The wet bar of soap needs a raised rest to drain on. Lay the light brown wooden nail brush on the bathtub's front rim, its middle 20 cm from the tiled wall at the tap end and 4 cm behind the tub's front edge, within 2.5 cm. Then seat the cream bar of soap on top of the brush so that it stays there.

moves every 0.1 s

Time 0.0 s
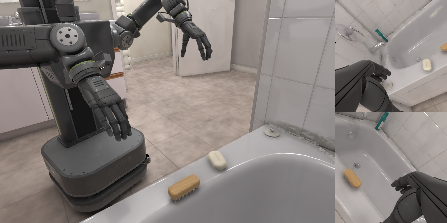C526 R471556354500600500572500431080t513490603i518589604m503590605r489590602l476588586e380509352 L527536438500600500428500569081t513510603i518411604m503410605r489410602l476412586e507476529

R499499500 L499499501m500501500r500501500
R496499498 L500502504t500494501i500506501m500506500r500506500l500504502
R492499495 L501507508t500489501i500511501m500512500r500512500l500509504
R483499489 L504517518t500488501i500513501m500512500r500512500
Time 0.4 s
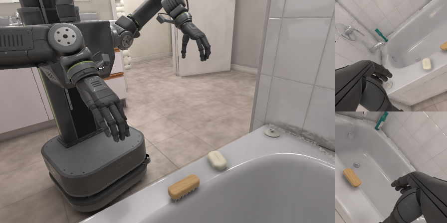C526 R469556353500600500572500431080t513490603i518589604m503590605r489590602l476588586e379510352 L527537440500600500428500569070t513502605i518420606m503419605r489419602l476419589e507477530

R472500481 L506527528t500495501i500502500m500501500r500506500l500504502
R466500476 L509536539t500481500i500508500m500504500r500505500l500504502
R465500476 L511542546t500497500i500503500m500504500r500503500
R471499480 L510544546t500489499i500506500
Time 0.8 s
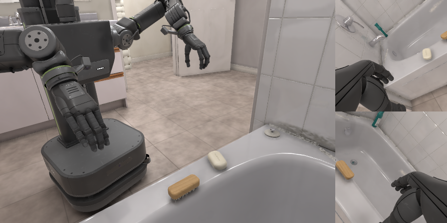C526 R459556345500600500572500431080t513490603i518589604m503590605r489590602l476588586e368512352 L530549453500600500428500569052t513491605i518427606m503425605r490425602l476423591e508489542

R480499487 L509541540t500506499i500499500
R487499492 L506537533e496562533
R492500495 L505538527e492539524
R495500497 L503547520e493518515
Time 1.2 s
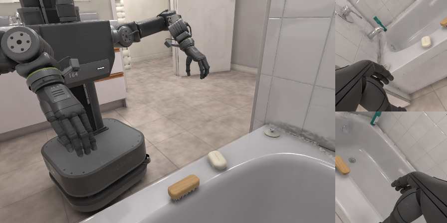C526 R455556342500600500572500431080t513490603i518589604m503590605r489590602l476588586e362513353 L532562463500600499428500569056t513495604i518426606m503426605r490426602l476424591e507509554

L500553507501502499500e502531503
L495551484e513583486
L490540460500503500500
L485526441500503500500e517620442
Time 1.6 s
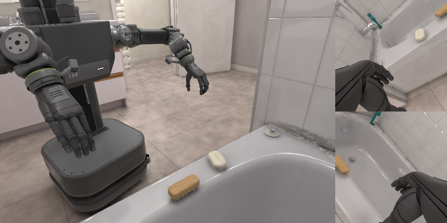C526 R455556342500600500572500431080t513490603i518589604m503590605r489590602l476588586e362513353 L531578458500600500429500571057t513495604i518426606m503426605r490426602l476424591e509529552

L483515431500504500500e518587427
L481508427500504500500e519552422
L481506427500505499500e519525423
L481505428500505499500e517510426
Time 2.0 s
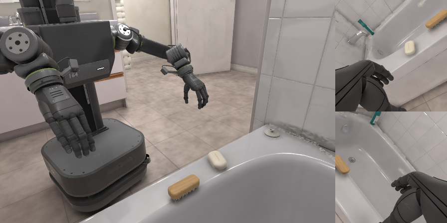C526 R455556342500600500572500431080t513490603i518589604m503590605r489590602l476588586e362513353 L526582434499600500433499574057t513495604i518426606m503426605r490426602l476424591e516553528

L482506429500505499500e514500429
L482506429499505500500e510493430
L483506430499505500500e507486432
L483506430499505500500e504480433
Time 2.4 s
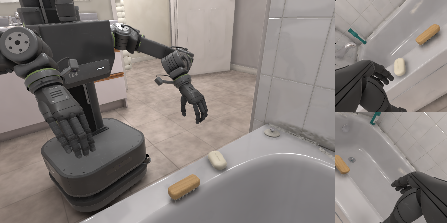C526 R455556342500600500572500431080t513490603i518589604m503590605r489590602l476588586e362513353 L521584410500600501438499578057t513495604i518426606m503426605r490426602l476424591e521552505

L483507430499505500500e500476433
L484507430499504500500e493480434
L484507430499504500500
L484507430499504500500
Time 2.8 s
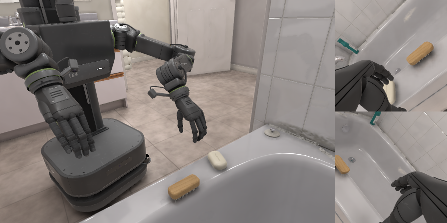C526 R455556342500600500572500431080t513490603i518589604m503590605r489590602l476588586e362513353 L516587386500600501442499581057t513495604i518426606m503426605r490426602l476424591e520545482

L484508431
L484510432498503500500
L485512438
L487515447
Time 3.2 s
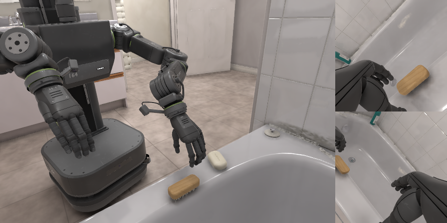C526 R455556342500600500572500431080t513490603i518589604m503590605r489590602l476588586e362513353 L512590364500600501445499583057t513495604i518426606m503426605r490426602l476424591e509545461

L490517460
L495517475
L498515488
L500510496499500501500
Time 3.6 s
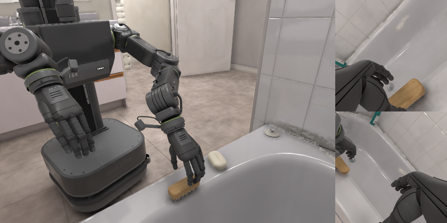C526 R455556342500600500572500431080t513490603i518589604m503590605r489590602l476588586e362513353 L510595355500600500445500583057t513495604i518426606m503426605r490426602l476424591e500546450

hold
hold
hold
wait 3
R500498501 L501499502
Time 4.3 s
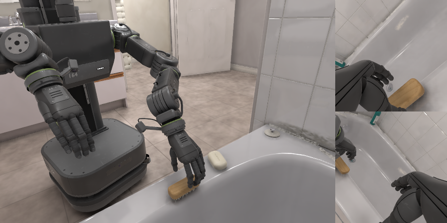C526 R455556342500600500572500431080t513490603i518589604m503590605r489590602l476588586e362513353 L510596355500600500445500584057t513495604i518426606m503426605r490426602l476424591e499547450

hold
hold
hold
L500503500t500498500m500502500r500502500l500502501
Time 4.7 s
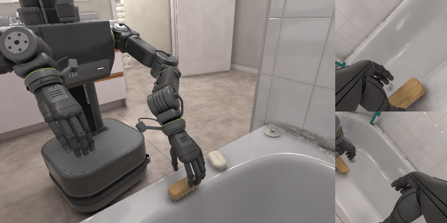C526 R455556342500600500572500431080t513490603i518589604m503590605r489590602l476588586e362513353 L510596355500600500445500584057t513495604i518426606m503426605r490426602l476424591e500547450

L499508500t500496500i500503500m500504500r500504500l500504500
L499516500r500503500
L499520500t500498500i500499500m500501500
L500519501t500492500i500502500m500502500
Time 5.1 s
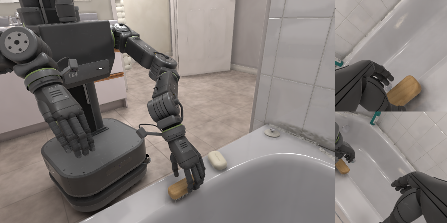C526 R455556342500600500572500431080t513490603i518589604m503590605r489590602l476588586e362513353 L510602355500600500445500584051t513492604i518427606m503429605r490429602l477428591e498548450

L500515501t500499500m500501500
L500508501t500501500
hold
Lt500502500
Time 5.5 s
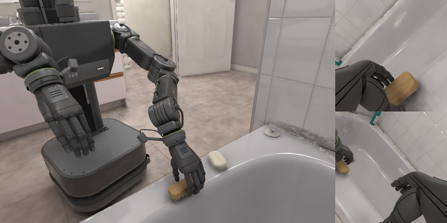C526 R455556342500600500572500431080t513490603i518589604m503590605r489590602l476588586e362513353 L510605355500600500445500584048t513491604i518430606m503430605r490429602l477428591e497550449

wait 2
Lt500494500i500505500m500506500r500506500l500507500
L499500500t500489500i500510500m500511500r500511500l500513500
Lt500488500i500512500m500512500r500512500l500508500
Lt500497500i500502500m500501500r500506500l500504500
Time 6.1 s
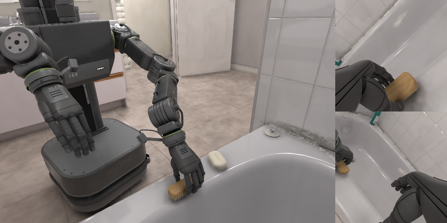C526 R455556342500600500572500431080t513490603i518589604m503590605r489590602l476588586e362513353 L510605354500600500445500584033t513484605i518438606m503439606r490439602l477438591e496550449

Lt501493499i500501499m500500499r500501500l500502500
Lt501486497i500504499m500501499r500502499
Lt501486497i500506499m500503499
Lt500485497i500509498m500506499l500502500
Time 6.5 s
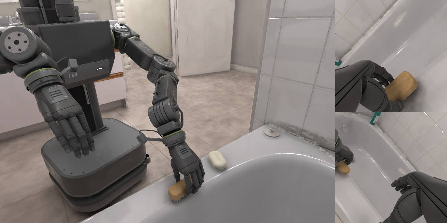C526 R455556342500600500572500431080t513490603i518589604m503590605r489590602l476588586e362513353 L510605354500600500445500584031t513482604i518438606m503438605r489439602l477440591e496550449

Li500510498r500502500l500503500
L500498501
L500493501i500509498e503494499
L501485502
L506472506
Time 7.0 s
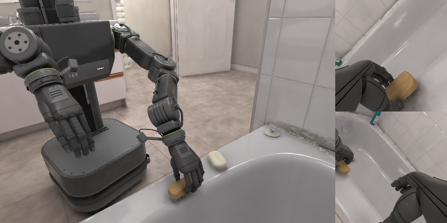C526 R455556342500600500572500431080t513490603i518589604m503590605r489590602l476588586e362513353 L510603354500600500445500584031t513482605i518439605m503439605r489439602l476443591e497549449

L514462512
L529465523
L542474534
L552486542500501500500
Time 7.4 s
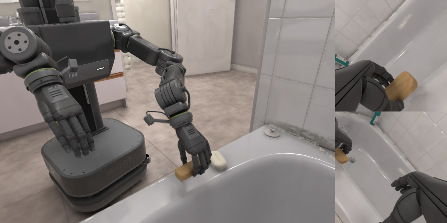C526 R455556342500600500572500431080t513490603i518589604m503590605r489590602l476588586e362513353 L517593361500600500445500584031t513482605i518439605m503439605r489439602l476443591e506545456

L556493545e533498543
L558497545500502500500e529497542
L558499546t499484496i499508499r501503499e525497541
L558500546500502500500e522496540
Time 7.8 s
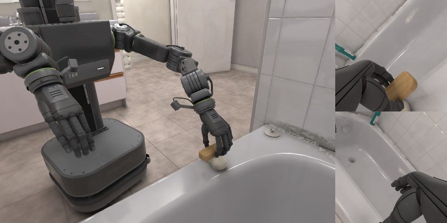C526 R455556342500600500572500431080t513490603i518589604m503590605r489590602l476588586e362513353 L535591376500600500447500585031t513482605i518439605m503439605r489439602l476443591e516545471

L557500546
L557499546
L557499545501501500500
L556502544
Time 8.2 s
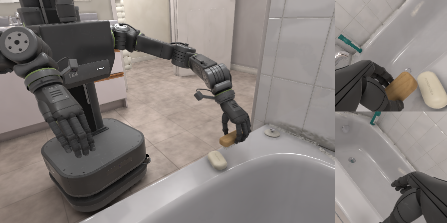C526 R455556342500600500572500431080t513490603i518589604m503590605r489590602l476588586e362513353 L554592392500600500448500585031t513482605i517439606m503439605r490440602l476443591e521544484

L552506541500501499500
L542515534
L529522524
L516524514
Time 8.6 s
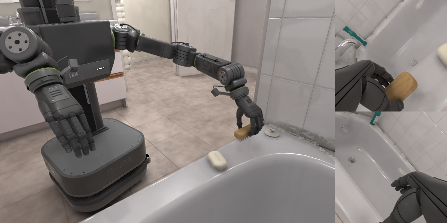C526 R455556342500600500572500431080t513490603i518589604m503590605r489590602l476588586e362513353 L568596404500600500449500586031t513482605i517439606m503439605r490440602l476443591e522545490

L507519507
L502512502
Lr500502500
L499501500
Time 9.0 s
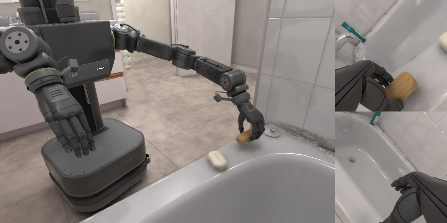C526 R455556342500600500572500431080t513490603i518589604m503590605r489590602l476588586e362513353 L570601405501600500449500586031t513482605i517439606m503439605r490440602l476443591e521547489

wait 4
L499499500
hold
hold
L499502500
L499505500500500501500
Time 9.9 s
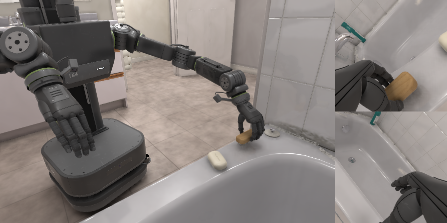C526 R455556342500600500572500431080t513490603i518589604m503590605r489590602l476588586e362513353 L570601405501600500449500586031t513482605i517439606m503439606r490439602l476443591e521547489

L499508500
L499509500
L499508500
L499505500
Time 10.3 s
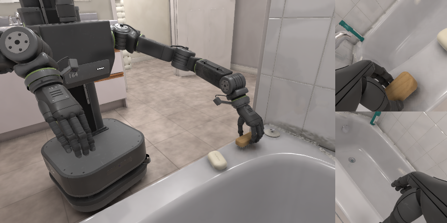C526 R455556342500600500572500431080t513490603i518589604m503590605r489590602l476588586e362513353 L570604405500600500449500586031t513482604i517439606m503439606r490439602l476443591e521548488

hold
L500500501
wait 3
Lt499489498i500506499m500504499
L500499500t499496500i500502500m500501500r500501500
Lt500501500i500499500m500499500r500499500l500499500
Lt500501500i500499500r500498500l500498500
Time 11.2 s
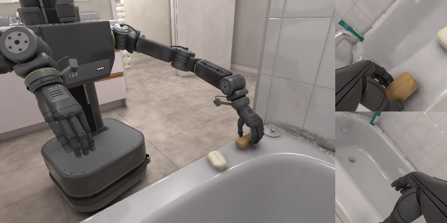C526 R455556342500600500572500431080t513490603i518589604m503590605r489590602l476588586e362513353 L570605405500600500449500586034t513484605i517438606m503438606r490439603l477442591e520549488

L499498501t500501500i500498500m500498500r500497500l500497500
L499497501t500502500i500497500m500497500r500497500l500497500
L499495501t500505500i500495500m500494500r500494500l500493500
L500494500t500510500i500490500m500490500r500490500l500485500
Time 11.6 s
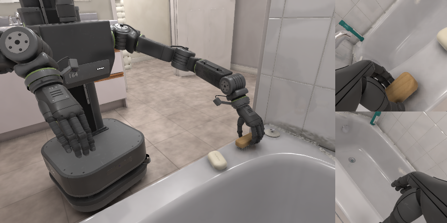C526 R455556342500600500572500431080t513490603i518589604m503590605r489590602l476588586e362513353 L570604405500600500449500586042t513488605i517433606m503433606r490433603l476436592e521548488

L500492500t500514500i500487500m500486500r500486500l500483499
L499491500i500490499l500488498
L499489501e503493501
L498488500
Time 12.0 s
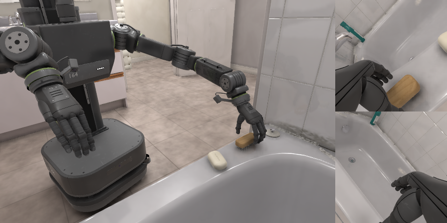C526 R455556342500600500572500431080t513490603i518589604m503590605r489590602l476588586e362513353 L570601405500600500449500586066t513500605i517422605m503421606r490421603l477422591e521547489

L497486500500498500500l500498499
L496484498500496500500
L493484496500493500500
L490484494500490500500
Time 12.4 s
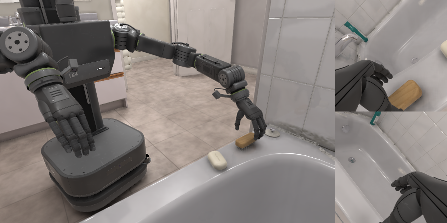C526 R455556342500600500572500431080t513490603i518589604m503590605r489590602l476588586e362513353 L569597404500600500444500583067t513501605i517421605m503421606r490421603l477422591e522545490

L487486492500486500500
L484488491500483500500
L482492489500481500500
L480495488500480500500
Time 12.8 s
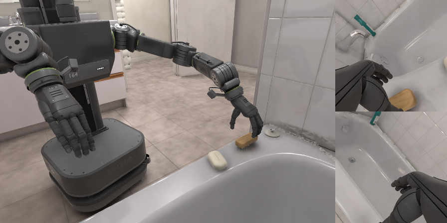C526 R455556342500600500572500431080t513490603i518589604m503590605r489590602l476588586e362513353 L564593401500600500429500571067t513501605i517421605m503421606r490421603l477422591e522544489

L480497488500478500500
L480498488500477500500
L480499488500476500500
L480499488500476500500e491501475
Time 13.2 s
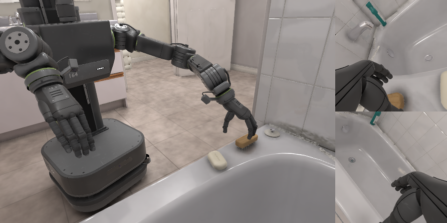C526 R455556342500600500572500431080t513490603i518589604m503590605r489590602l476588586e362513353 L557593396500600500413500550067t513501605i517421605m503421606r490421603l477422591e521545483

L480499488500475500500e490500473
L480499488500475500500e489497471
L479499488500476500500e489492470
L480499488500477500500e490482468
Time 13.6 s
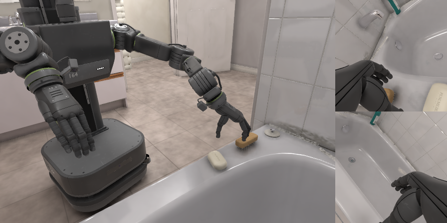C526 R455556342500600500572500431080t513490603i518589604m503590605r489590602l476588586e362513353 L551593392499600500403499524067t513501605i517421605m503421606r490421603l477422591e518544475

L480500488500478500500e490473467
L482500489500479500500e488470465
L483499490500481500500e486471467
L485499491501484500500e484475471
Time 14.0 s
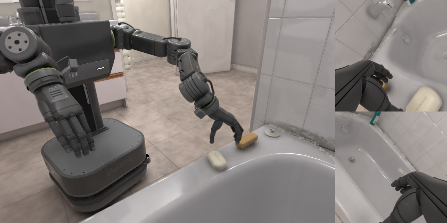C526 R455556342500600500572500431080t513490603i518589604m503590605r489590602l476588586e362512353 L545593388499600500400499500067t513501605i517421605m503421606r490421603l477422591e515535464

L486501492500486500500e484481473
L487502493500488500500e483485474
L489503494500490500500e484491479
L490504494500492500500e484495481
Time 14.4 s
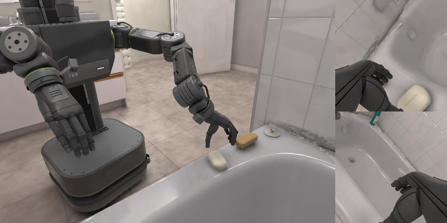C526 R455556342500600500572500431080t513490603i518589604m503590605r489590602l476588586e362512353 L541594385500600500401500487067t513501605i517421605m503421606r490421603l477422591e510529456

L492506496500493500500
L493507497500495500500
L496507499
L497507499e494503494
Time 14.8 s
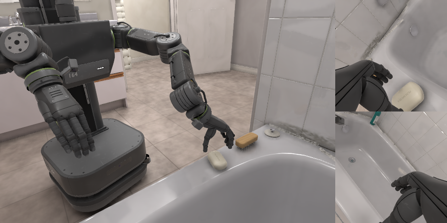C526 R455556342500600500572500431080t513490603i518589604m503590605r489590602l476588586e362512353 L539596384499600500402499481067t513501605i517421605m503421606r490421603l477422591e506530452

L499506500e495500494
L499505501e496499494
L500503501
hold
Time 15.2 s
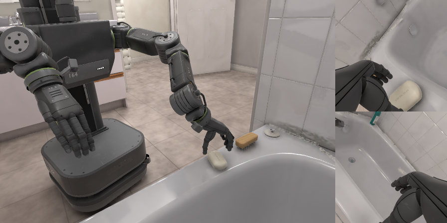C526 R455556342500600500572500431080t513490603i518589604m503590605r489590602l476588586e362513353 L539598383500600500402500481067t513501605i517421605m503421606r490421603l477422591e505529451

hold
L500500501
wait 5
L500499502
hold
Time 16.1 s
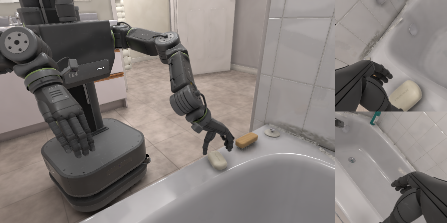C526 R455556342500600500572500431080t513490603i518589604m503590605r489590602l476588586e362513353 L539599384499600500402500481067t513501605i517421605m503421606r490421603l477422591e505529451

hold
hold
L500504500500499499500t500499500i500503501m500502500r500501500l500501500
L500509500t500497500m500504500r500503500
L500517500500498499500
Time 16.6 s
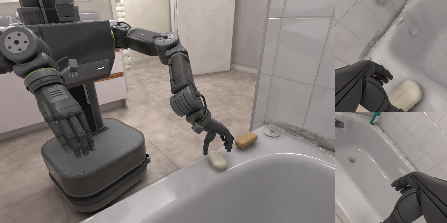C526 R455556342500600500572500431080t513490603i518589604m503590605r489590602l476588586e362513353 L539600383500600500402500481064t513499605i517423606m503423606r490422603l478425591e505530450

L500522501t500497500i500502500m500500499
L500521501t500500499i500500499m500500499
L500516501t500498500i500499500m500501500
L500509501t500491500i500503500m500504500
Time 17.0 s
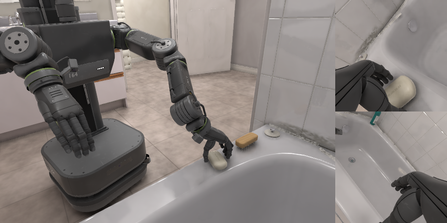C526 R455556342500600500572500431080t513490603i518589604m503590605r489590602l476588586e362513353 L539607383500600500402500479060t513497604i517424605m503424605r490424603l478426592e502535449

Lt499500500i501500500m500501500
Lt500502500m500499500
Li500498500
hold
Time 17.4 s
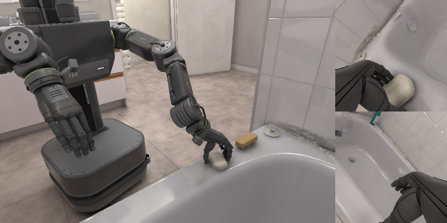C526 R455556342500600500572500431080t513490603i518589604m503590605r489590602l476588586e362513353 L539608383501600500402501479059t513496605i518424606m503425605r490424603l478425592e502536448

hold
Lt500495500i500505500m500506500r500505500l499505500
L499499502t500490500i500511500m500511500r500510500l499510500
Lt500489500i500511500m500512500r500511500l499509499
Lt500499500i500500499m501500500r500506500l500502498
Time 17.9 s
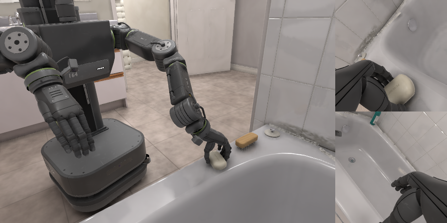C526 R455556342500600500572500431080t513490603i518589604m503590605r489590602l476588586e362513353 L539608384501600500402501479043t513489605i518433606m503434606r490434603l477436592e502536449

Lt500497500i500499500m500498500
Lt500491499i500502500m500500499l500498500
Lt500490499i500504500
Lt500488498i500507499m500505499r500503499
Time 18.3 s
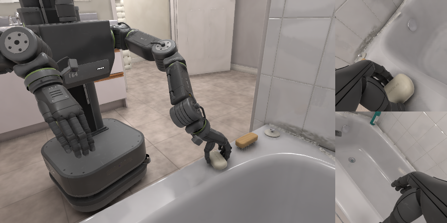C526 R455556342500600500572500431080t513490603i518589604m503590605r489590602l476588586e362513353 L539608384501600500402501479042t513487605i518432605m503432605r490434603l477433592e502536449

Li500508499m500506499l500504500
hold
Lt500488498
Lm500504500
L500498501
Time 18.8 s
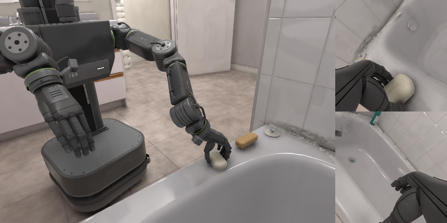C526 R455556342500600500572500431080t513490603i518589604m503590605r489590602l476588586e362513353 L539608384501600500402501479041t513487604i518433605m503434605r490435602l477437592e502536449

L500496501
L500494501
L500493501
L500491501
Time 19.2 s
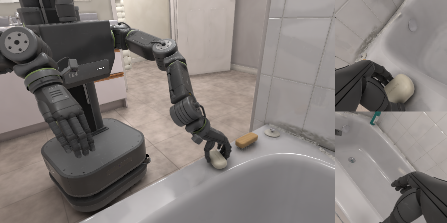C526 R455556342500600500572500431080t513490603i518589604m503590605r489590602l476588586e362513353 L539606384501600500402501479041t513487604i518433605m503434605r490435602l477437592e503535449

L500489501
L500486501500501500500
L500484501500503500500
L501482501500507500500
